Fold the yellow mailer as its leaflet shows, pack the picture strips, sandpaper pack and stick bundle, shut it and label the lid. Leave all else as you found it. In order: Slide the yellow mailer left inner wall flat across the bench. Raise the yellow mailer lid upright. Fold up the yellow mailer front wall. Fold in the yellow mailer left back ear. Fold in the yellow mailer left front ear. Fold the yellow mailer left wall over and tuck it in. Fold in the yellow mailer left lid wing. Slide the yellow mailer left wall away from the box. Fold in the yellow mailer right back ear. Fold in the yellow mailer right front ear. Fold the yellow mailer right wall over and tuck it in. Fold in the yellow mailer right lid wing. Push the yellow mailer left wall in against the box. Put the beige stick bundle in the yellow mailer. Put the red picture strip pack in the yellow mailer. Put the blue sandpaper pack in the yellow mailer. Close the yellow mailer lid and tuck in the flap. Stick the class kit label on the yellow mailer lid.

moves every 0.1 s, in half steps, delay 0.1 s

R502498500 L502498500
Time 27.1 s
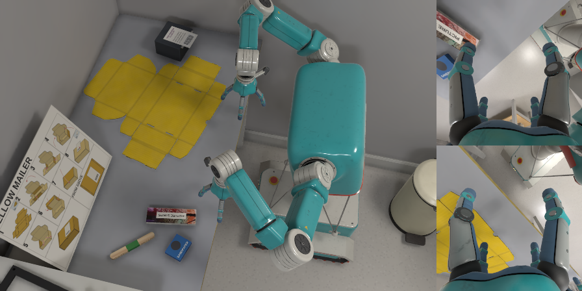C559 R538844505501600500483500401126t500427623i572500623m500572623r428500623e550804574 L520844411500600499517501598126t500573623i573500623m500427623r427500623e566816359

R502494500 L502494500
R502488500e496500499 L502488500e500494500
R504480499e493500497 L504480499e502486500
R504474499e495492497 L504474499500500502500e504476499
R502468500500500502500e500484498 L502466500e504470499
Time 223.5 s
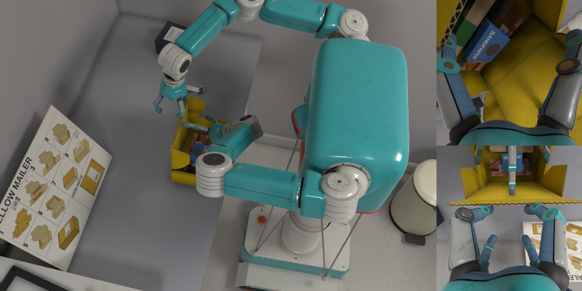C559 R482803470491600502416494447071t500458623i541500623m500543623r458500623e535745521 L502846464426564519476501403126t500594609i592500611m500408610r406500609e513777396

R543516488i502500500 Li502500498
R537524489 Li503500498
R531532490t500495501i503500500
R523538492t500494501 Li504500497
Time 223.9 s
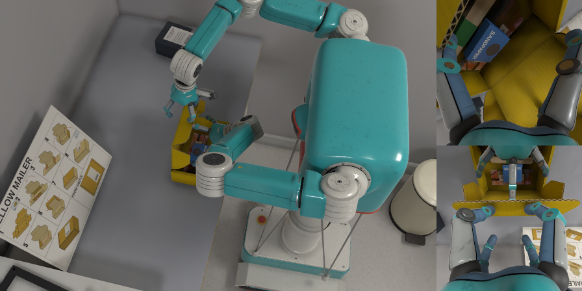C559 R489807468491600502416494447068t500461623i541500623m500543623r458500623e536745525 L502846464425564519476501403126t500594609i592500611m500408610r407500610e513777396

R513540495t500494501i504500501e498514502 Li504500497
R500538500t500494501
R488530502i504500501 L498496498500500498500
R473518507501500504500t500498500 L502494498501502506500
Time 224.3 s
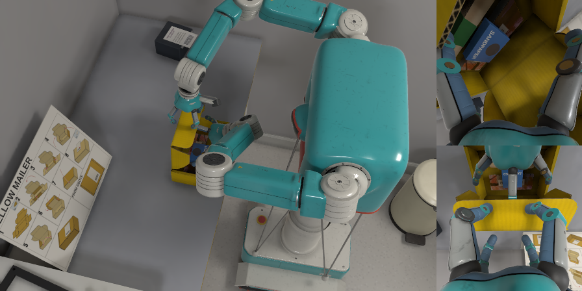C559 R491815467492600502416494447074t500455624i542500623m500543623r458500623e535748525 L502846464426564519476501403126t500594609i595500609m500408610r406500609e513777396

R463504509501500508500t500502499 L506492497503506516500i499500500
R463498509501500508500 L511490494506508523500i498500501
R469496506503500506500 L515486493507508527500
R480498504503500504500t500501500i499500500 L513480493506510523500
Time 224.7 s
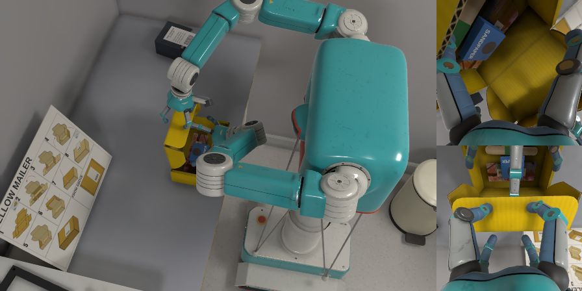C559 R484816469488599502416491446073t500457623i545500623m500543623r458500623e534750524 L503844464419553524472501404126t500594609i593500610m500408610r407500610e513778396

L509472492505514515500
L506454487503520507500r495500496e485456476
Ri498500501 L503440483500526502500t500496503i496500503m500505503r504500503e481432463
L505446483500524498500t500489509i488500509m500512509r514500509e484438460
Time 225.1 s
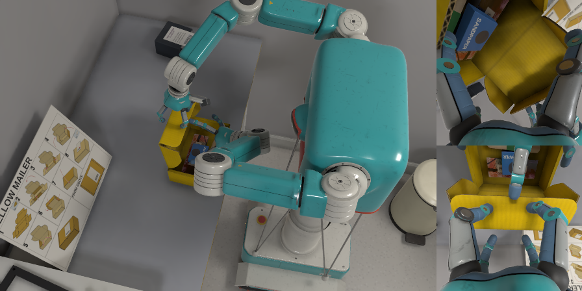C559 R482816469488599502416491446072t500457623i545500623m500543623r458500623e534751522 L504835461419545538458501409126t500593609i592500611m500408611r410500612e511770392

L507460484499518496500t500487509m500512508r510500506e489452463
R498508502500500500500i497500500 L513474481499506494500t500487509i491500506m500512508r510500506
R498516502499500496500 L518484474500496490500t500487507i487500507m500514507r513500504
R498522502501500494500 L525492461499486482500t500490505i485500505m500512505
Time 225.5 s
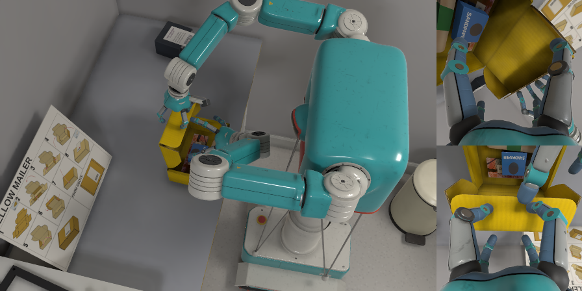C559 R482817469488599502416491446072t500457623i544500623m500543623r458500623e534751523 L506830458424548544452502413126t500579619i581500619m500421619r422500620e509763387

R496520503501500494500i497500500 L528496444499480476500t500491503i486500504m500512503r510500502
R498514502 L520498433499476472500t500494501i489500501m500512501r512500500
L509500431499476472500t500495500i488500500m500512500r512500500e496488444
L501500431499476472500t500496500i489500500m500511500r511500500
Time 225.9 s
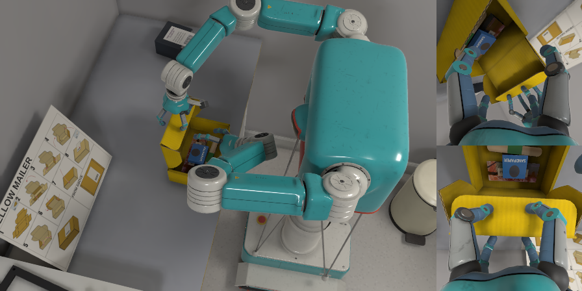C559 R482820469492600502416495446072t500457623i543500623m500543623r458500623e534754521 L511830445428562532467509406118t500568624i564500623m500436624r438500623e508763379

L497498429501476471500t500491500i489500500m500511500r512500500
Rt500500501 L495502428501474471500t500490500i489500500m500511500r512500500
L495504430501474473500t500490500i489500500m500511500r512500500
L499506431499476474500t500491500i489500500m500511500r506500500e513484426
